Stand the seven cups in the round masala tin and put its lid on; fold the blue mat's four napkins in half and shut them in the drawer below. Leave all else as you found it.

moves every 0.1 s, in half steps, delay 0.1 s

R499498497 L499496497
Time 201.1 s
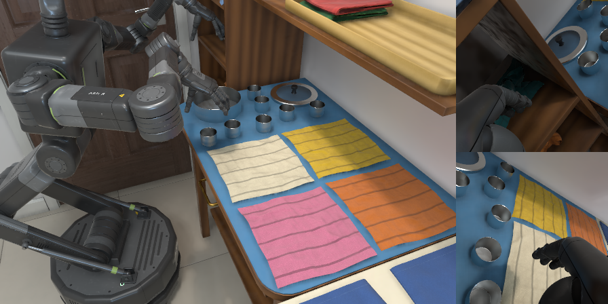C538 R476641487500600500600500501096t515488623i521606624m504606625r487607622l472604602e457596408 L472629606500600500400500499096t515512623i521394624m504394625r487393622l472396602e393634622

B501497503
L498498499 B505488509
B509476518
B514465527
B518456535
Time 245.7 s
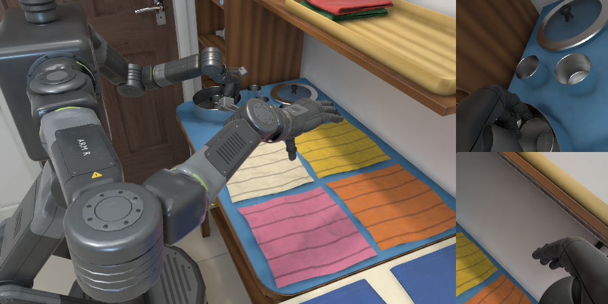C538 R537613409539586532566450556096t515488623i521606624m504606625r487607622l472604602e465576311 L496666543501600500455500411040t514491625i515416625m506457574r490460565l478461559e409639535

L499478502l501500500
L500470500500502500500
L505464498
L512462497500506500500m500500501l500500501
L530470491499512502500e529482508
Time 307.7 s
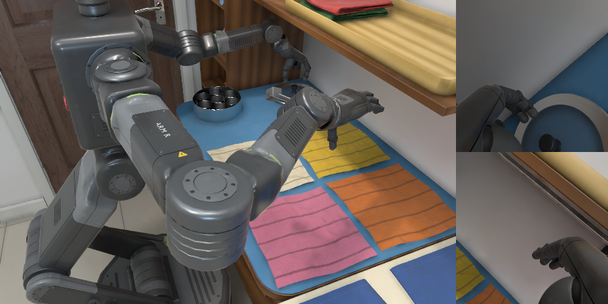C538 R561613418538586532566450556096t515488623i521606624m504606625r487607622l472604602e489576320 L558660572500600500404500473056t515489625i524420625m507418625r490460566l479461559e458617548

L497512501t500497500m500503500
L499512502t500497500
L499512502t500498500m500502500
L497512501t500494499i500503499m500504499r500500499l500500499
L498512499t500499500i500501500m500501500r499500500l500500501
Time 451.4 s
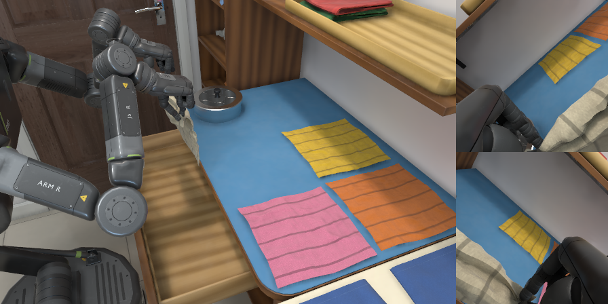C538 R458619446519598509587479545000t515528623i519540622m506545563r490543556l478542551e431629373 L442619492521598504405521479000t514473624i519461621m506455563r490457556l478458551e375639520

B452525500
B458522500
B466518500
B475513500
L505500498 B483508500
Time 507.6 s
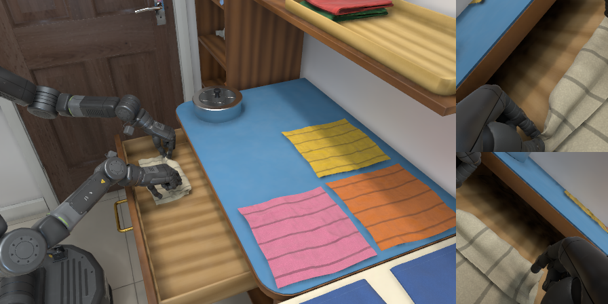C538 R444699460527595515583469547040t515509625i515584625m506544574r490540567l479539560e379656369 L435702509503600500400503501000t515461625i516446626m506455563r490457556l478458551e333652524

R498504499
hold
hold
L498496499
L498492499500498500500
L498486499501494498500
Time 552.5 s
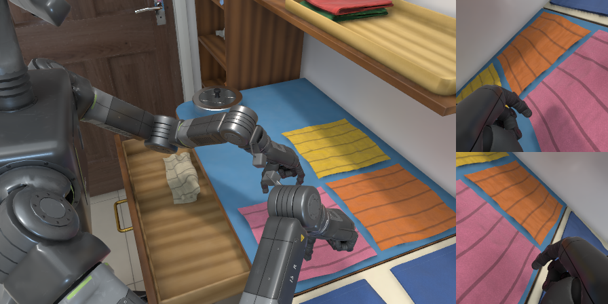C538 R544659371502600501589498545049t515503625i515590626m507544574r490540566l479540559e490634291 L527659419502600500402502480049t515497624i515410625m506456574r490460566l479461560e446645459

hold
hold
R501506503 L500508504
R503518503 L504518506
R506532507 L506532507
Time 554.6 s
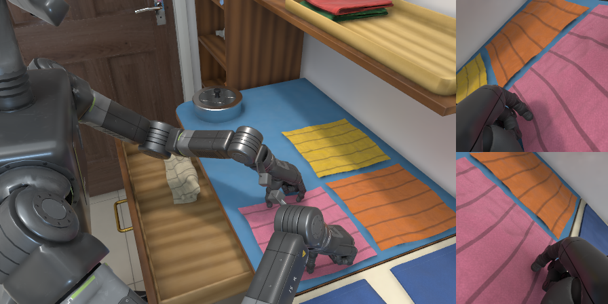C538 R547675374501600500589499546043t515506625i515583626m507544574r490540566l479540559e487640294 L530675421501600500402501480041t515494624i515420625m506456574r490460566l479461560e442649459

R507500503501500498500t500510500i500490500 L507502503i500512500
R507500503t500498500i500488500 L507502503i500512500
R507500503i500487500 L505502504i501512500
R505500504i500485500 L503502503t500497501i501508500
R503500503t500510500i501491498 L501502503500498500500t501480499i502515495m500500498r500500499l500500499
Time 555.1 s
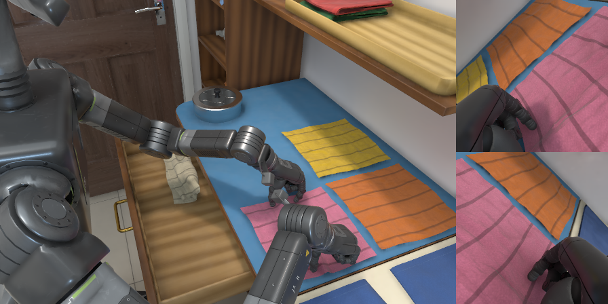C538 R549675374502600501589498546037t515504625i515568627m507544574r490540566l479540559e488640295 L533675422502600500402502480036t515496624i515433626m506456574r490460566l479461560e443648458

R502500501t502528497i504477492m500500498r500500498l500500498 L501502503t502464495i504528489m500500497r500500497l500500497
R504500502t503543490i507466483m500500497r500500497 L503502503t503453489i506533482m500500497
R507502503501500498500t504543488i506470484m500500497r500500497l501500497 L507502505499500497500t503461488i505525487m500500497r500500497l501500497
R505500504t503529489i504480489m500500497r500500497 L506498502t499507502i497483507m500500503r500500503l500500502
R503496503t500503500i499507504m499500502r500500502l500500502 L504498502t500493499i499496503m500500501r500500501l500500501
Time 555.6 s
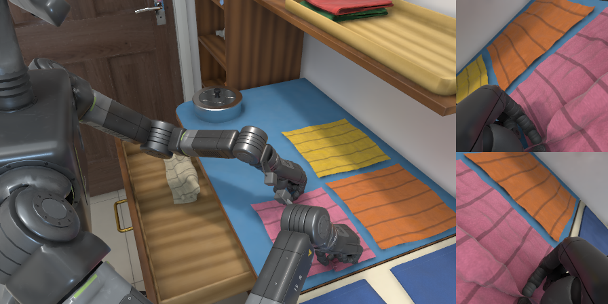C538 R551675375502600501589498546000t516531622i519544618m507544570r490540563l479540556e488640296 L534675423503600500402503479000t516468622i518455618m506456571r490460563l479461557e444648458

R504498502t501518495i501494498m499500500r500501500l500500501 L503498503t502477492i502510496m500500498r500499499l500499499
R504500502t503532486i504481489m500500498r500501498l500501498 L503500503t503469487i505524486m500500497r500500497
R503498503r500500497l501500498 L503498503t503472487i505525486m500500497r500500497
R504498502501500498500t503528488i504480489m500500497r500500497l500500498 L505498504t503472488i505524487m500500497r500500497l500500498
R506498502t502524491i503484492m500500497r500500497l500500498 L506498502501500498500t503475489i505522488l500500498
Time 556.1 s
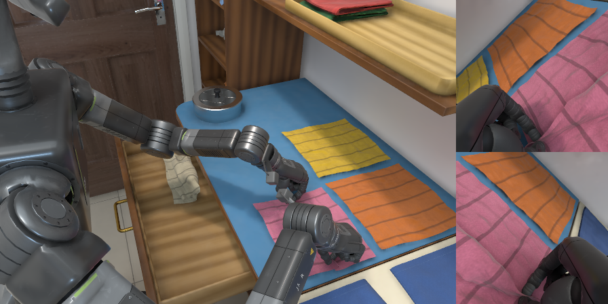C538 R552675375503600501589497546000t516533623i518546621m506544568r490540561l479540555e489640297 L535675423503600500402503479000t516465622i518451622m506456569r490460561l479460555e444648458

R504500502t502519494i502488496m500500497 L506500502t502477492i504519491m500500497r500500497l500499498
R504500502t501514496i501493498m500500497r500501497l500501498 L503500503t501483495i503514495m500500497r500499497l500499498
R506500502t500511498i500496500m500500497l500501498 L505500504t500488497i501509497m500500497l500499498
R506500502t500510498i500499500l500501498 L505502504t500490498i501506499m500500497r500499498l500499498
R506500502t501508499i500501501m500501499r499501499 L505502504t500492498i501504499m500499498l500499498
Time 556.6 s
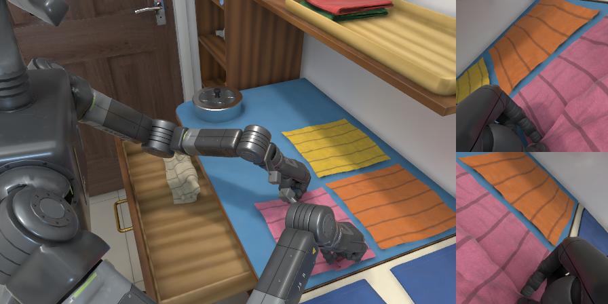C538 R554675376503600501589497546000t515531624i518545623m506544564r490541557l478541552e489639298 L537675423503600500402503479000t516467624i517452623m507456564r490459557l478459552e445647458

Rt501507499m500501501r499501500 Lt500494499i500501500r499499499l500500499
Rt501505499i500501501m500500502r500500502l501499501 Lt500495499m500500501r499499501l501500501
Rt500504499i499501501m500499504r500500503l501499503 Lt500496499i500499500m500500503r500500502l501501502
Rm500499504r500499503 Li500499501m500501504r500500503l501501503
Ri500499500m500500504r500499503l500499503 Lt500497499i500498501m500500504r500501503l500501503
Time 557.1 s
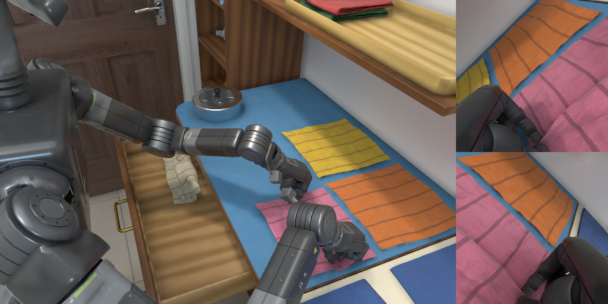C538 R554675376503600501589497546000t515532624i517548625m506544567r490541560l479540554e490639298 L537675424503600500402503479000t516467624i517451624m507456566r490458559l479459553e445647457

Rt500505500m500500503r500499503l500499503 Lt499498500m500500504r500501503l500501503
Rm500500503 Lm500500504r500501503l500501503
Rt500507499i500497499r500500502 Lt500496499i500502499
R501502503t500511497i501492497m500500499r500501499l500501499 L500502504t500492498i501506498m500500499r500499500l501500500
R503502503t501512497m500500497r500500497l501501498 Lt500491498i501507498m500500497r500500497l501499498
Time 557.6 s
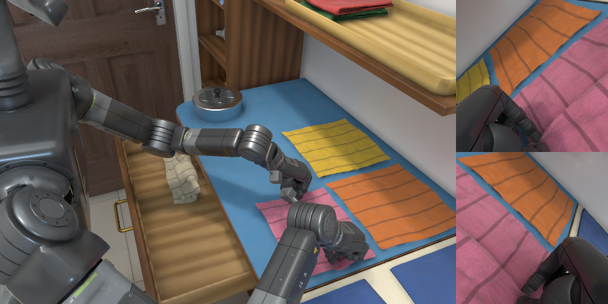C538 R554674376503600501589497546000t515533625i517547624m506544571r490541563l478539557e490639298 L537675424503600500402503479000t516466624i517451624m507456570r490459562l478460557e445647457

R503500503t501513496i502491496r500500497 L503500503
R503500503m500500497r500500497l501501498 L503500503m500500497r500500497l500499498
R503500503m500500497r500501497l500500498 L503500503t500490497i501507497m500500497r500499497l500500498
R503498503m500500497l500500498 L503500503m500500497l500500498
Rm500500497r500501498l500500498 Lm500500497r500499498l500499498
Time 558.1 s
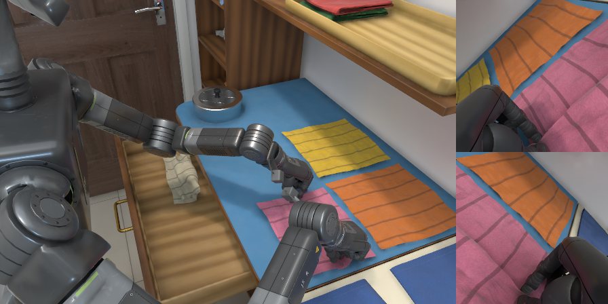C538 R555674376503600501589497546000t516534625i518548625m506544566r490541558l479540553e490639299 L538674424503600500402503479000t516466625i517451625m507456565r490459558l478459553e446646457

Rm500501498r500501498l500501498 Lt500490497m500499498l500499498
Rm500501498 Lm500499498r500499499
Rr499501499 Lr499499499
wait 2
R497496501 L497496501
R497492501 L497492501
R500486500 L499486502
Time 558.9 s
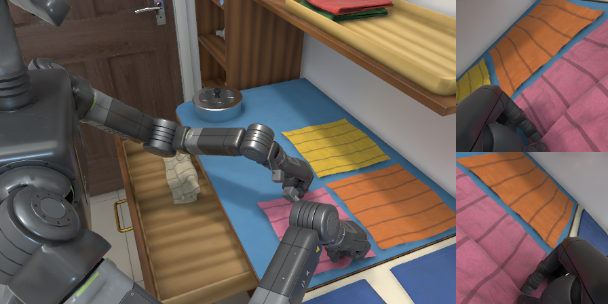C538 R555674376503600501589497546000t516534625i518548625m506545563r490543556l478541551e490639299 L538674424503600500402503479000t516466624i517451625m507455563r489457556l478458551e446646457

R498480499 L497480501
R497476501 L497478501
R497474501 L497476501
R497472501e510486498 L497472501
R497468501 L496468498
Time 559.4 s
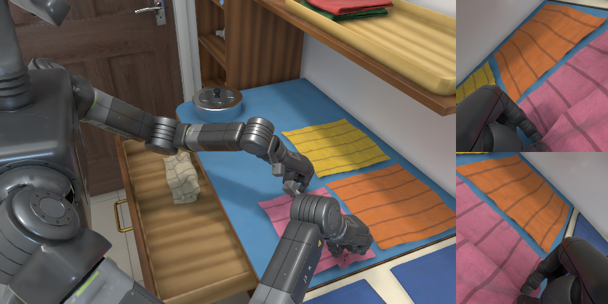C538 R555668376503600501589497546000t516534625i518548625m506545563r490543556l478541551e492637298 L538668424504600500402504479000t516466624i517451625m507455563r489457556l478458551e447645458

R496464500 L496464498e510484507
R494458499 L496458500
R494456499 L493456501
R494456499 L494458499
R494454499 L494456499
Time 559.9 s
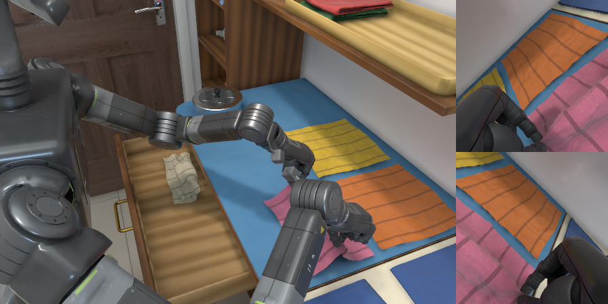C538 R554658376503600501589497546000t516534625i518548625m506545563r490543556l478541551e494633298 L537658424504600500402504479000t516466624i517451625m507455563r489457556l478458551e450641459

R492454499501500498500 L492454499
R488452497 L488452497501500498500
R486450496501500498500 L486452496502500496500e511476515
R486452498501500498500 L486452496e512466527
R487458499502500496500 L487456499501500498500e512464527
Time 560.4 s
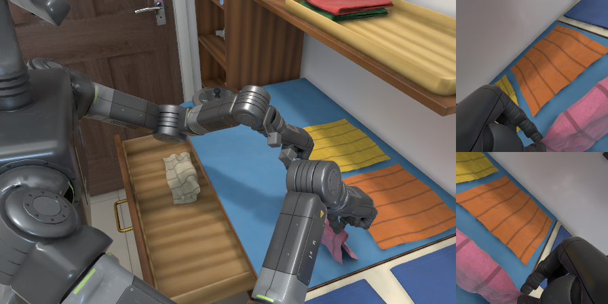C538 R552646375505600502589495546000t516534625i518548625m506545563r490543556l478541551e496629297 L535646423505600501402506479000t516466624i517451625m507455563r489457556l478458551e453635462

R490468498 L490466498e508472521
R493478497 L492478499501500498500e504480515
R496486500 L496488500e502490510
R497494501
L497498501
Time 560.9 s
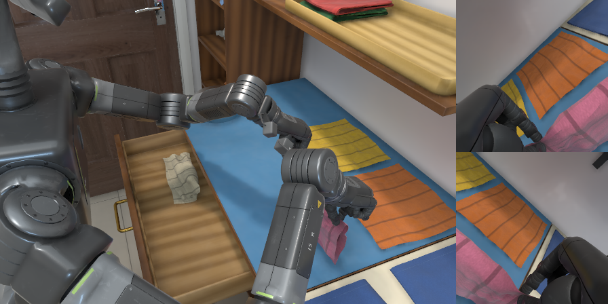C538 R551641375506600503589494546000t516534625i518548625m506545563r490543556l478541551e497628297 L534641423507600502402507479000t516466624i517451625m507455563r489457556l478458551e455630466

hold
L497498501498500499500
hold
L497498501
hold
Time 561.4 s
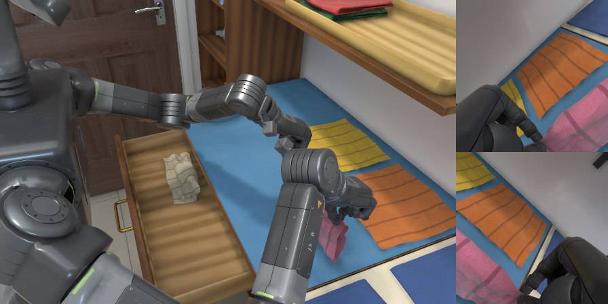C538 R551641375506600503589494546000t516534625i518548625m506545563r490543556l478541551e497628297 L534641423507600501402507479000t516466624i517451625m507455563r489457556l478458551e455630466

hold
hold
hold
hold
hold
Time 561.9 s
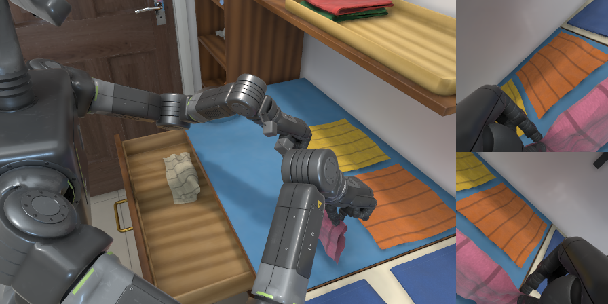C538 R551641375506600503589494546000t516534625i518548625m506545563r490543556l478541551e497628297 L534641423507600501402507479000t516466624i517451625m507455563r489457556l478458551e455630466

hold
hold
hold
hold
hold
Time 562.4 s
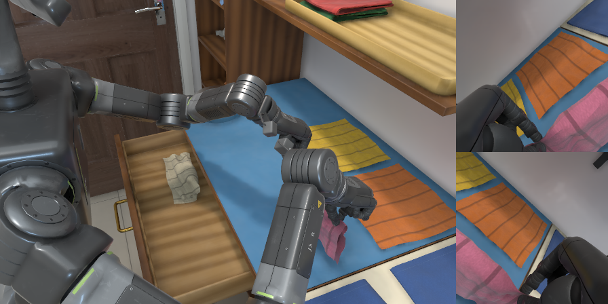C538 R551641375506600503589494546000t516534625i518548625m506545563r490543556l478541551e497628297 L534641423507600501402507479000t516466624i517451625m507455563r489457556l478458551e455630466

hold
hold
hold
hold
B496500500
B486501500
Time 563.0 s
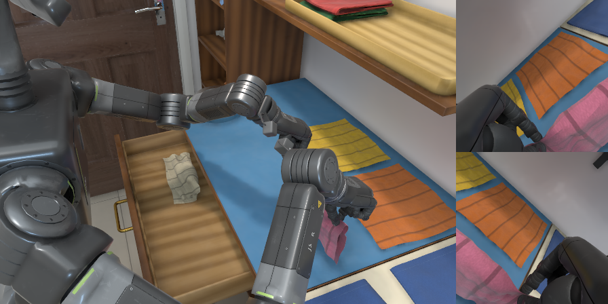C538 R551641375506600503589494546000t516534625i518548625m506545563r490543556l478541551e497628297 L534641423507600501402507479000t516466624i517451625m507455563r489457556l478458551e454630465

B474502500
B462503500
B452503500
B444504500
B439504499
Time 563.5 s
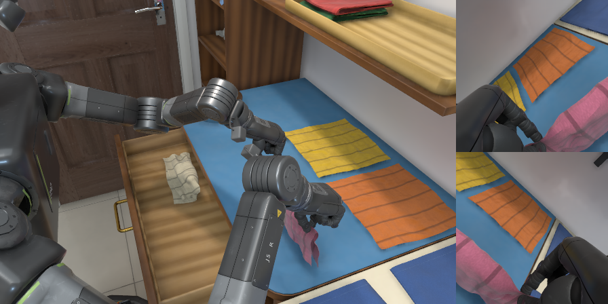C538 R529641369506600503589494546000t516534625i518548625m506545563r490543556l478541551e476628291 L512641417507600501403507479000t516466624i517451625m507455563r489457556l478458551e433630460

B437504499
B437504500
B440504500
B444504500
B453503500
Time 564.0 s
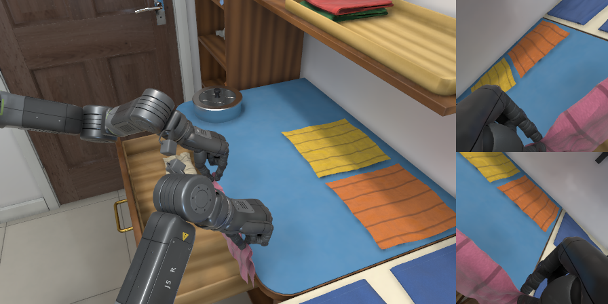C538 R496641359506600503589493546000t516534625i518548625m506545563r490543556l478541551e443628282 L480641407507600501402507479000t516466624i517451625m507455563r489457556l478458551e401630450

B462503500
B473502500
B485501500
hold
hold
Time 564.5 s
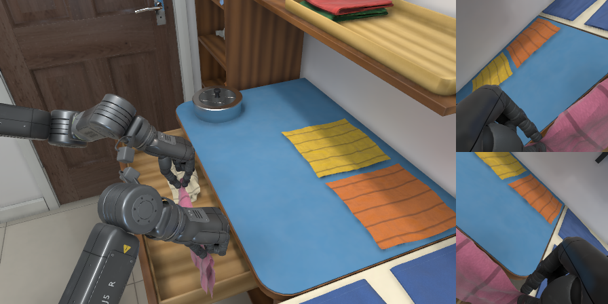C538 R484640356506600503589493546000t516534625i518548625m506545563r490543556l478541551e431628278 L467640404507600501402507479000t516466624i517451625m507455563r489457556l478458551e389630447

hold
hold
hold
hold
R497498501 L497498501
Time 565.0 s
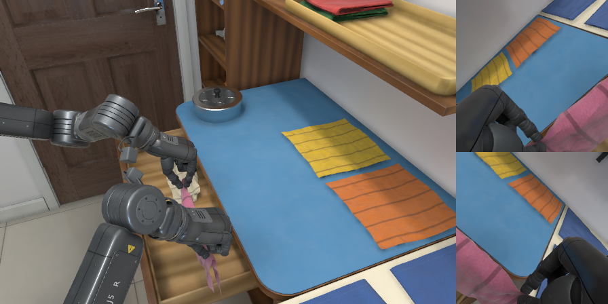C538 R484641356506600503589493546000t516534625i518548625m506545563r490543556l478541551e431628278 L468641404507600501402507479000t516466624i517451625m507455563r489457556l478458551e389630447

hold
hold
L497498503
R491500507 L491500507
R483504514 L483506514
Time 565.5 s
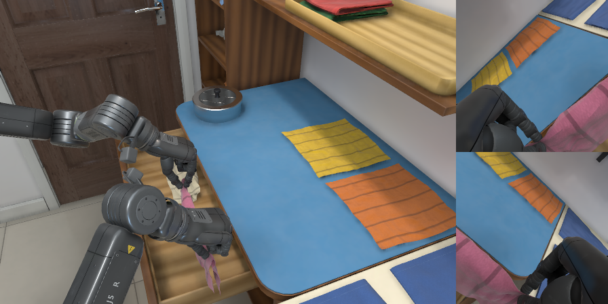C538 R484641357506600503589494546000t516534625i518548625m506545563r490543556l478541551e431628279 L467641405507600501402507479000t516466624i517451625m507455563r489457556l478458551e388631448

R473512528 L473512528
R464516539499500502500 L465516537499500502500
R457518545 L458520543
R452522545 L454522546
R452522547 L454522548499500502500
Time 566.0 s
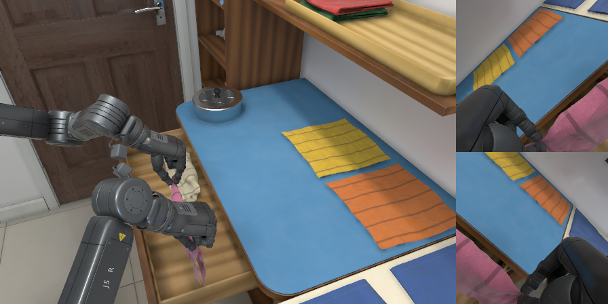C538 R475646366505600503589494546000t516534625i518548625m506545563r490543556l478541551e431632285 L458646414506600501402506479000t516466624i517451625m507455563r489457556l478458551e379635456

R454520546499500502500 L454520546
R454520546 L454520546501500503500
R455522544 L455522544
R456522542 L457520540
R459518539499500502500 L459518539499500502500
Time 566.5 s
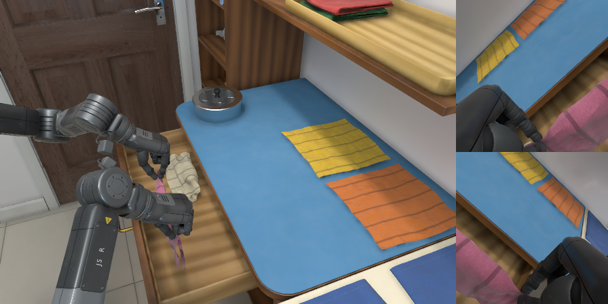C538 R463653379504600502589495545000t516534625i518548625m506545563r490543556l478541551e429638295 L446652427505600501402505479000t516466624i517451625m507455563r489457556l478458551e364639466

R470512530 L470514530e462496527
R481508518 L481508518
R491502505 L491502507
hold
R498498499
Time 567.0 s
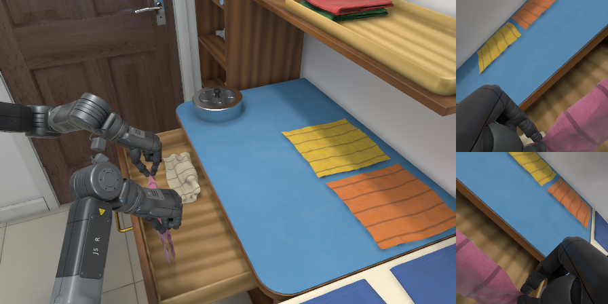C538 R458655383503600502589496545000t516534625i518548625m506545563r490543556l478541551e429640299 L442655431504600500402504479000t516466624i517451625m507455563r489457556l478458551e358639470

hold
hold
hold
L501498498
hold
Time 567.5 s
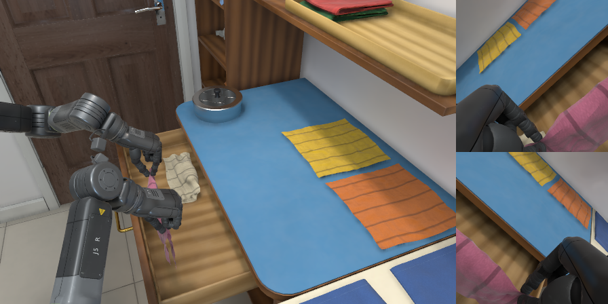C538 R458655384503600502589496545000t516534625i518548625m506545563r490543556l478541551e429640299 L442655431504600500402504479000t516466624i517451625m507455563r489457556l478458551e358639470

L501496498
hold
hold
hold
R497510497 L496510498
R495524496 L493524497
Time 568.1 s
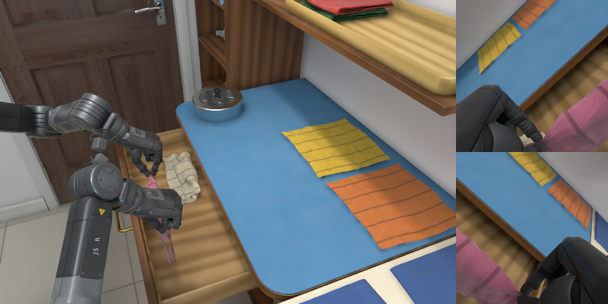C538 R458655384503600502589496545000t516534625i518548625m506545563r490543556l478541551e428640299 L442655431504600500402504479000t516466624i517451625m507455563r489457556l478458551e358639470

R492542494499500502500e488512486 L491542496501502503500
R489554495498502504500e485514485 L490554493500502504500
R490562493 L487562494
R490564493497500501500 L487564494499500502500
R493558495499500502500 L493558497499500502500
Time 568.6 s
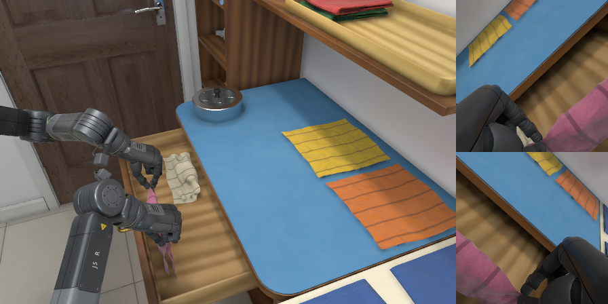C538 R456669382501600501589499545000t516534625i518548625m506545563r490543556l478541551e424645295 L439669430501600500402502480000t516465624i517451625m507455563r489457556l478458551e352644469

R501550498499500502500 L501550498499500502500
R512540503 L512540503
R521530507 L521530507
R527524509 L527526509
R530524511 L528524510
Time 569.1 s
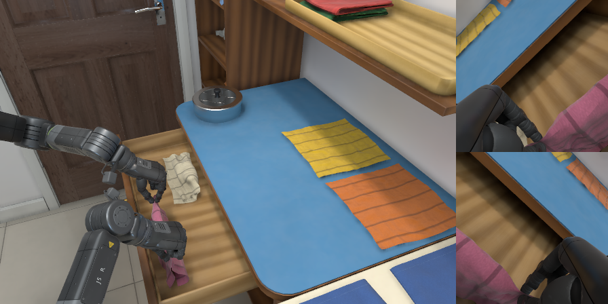C538 R459681383500600500589500545000t516534625i518548625m506545563r490543556l478541551e421647296 L442681431500600500402500480000t516465624i517451625m507455563r489457556l478458551e351646466

R532522512 L531522509
R533524510 L532522512
R533524510 L532522512
R533522510 L533524510
R532522512 L533524510
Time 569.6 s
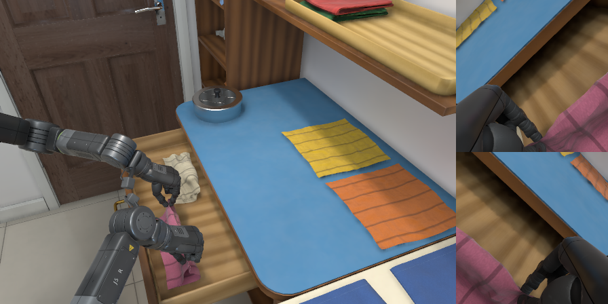C538 R468688386500600499589500545000t516534625i518548625m506545563r490543556l478541551e422647300 L451688434500600500402500480000t516465624i517451625m507455563r489457556l478458551e356647463

R532524512 L532524512
R532524512 L532522512
R532522512e509492519 L533522510
R531522509 L530522511
R529520508 L528522510501500498500
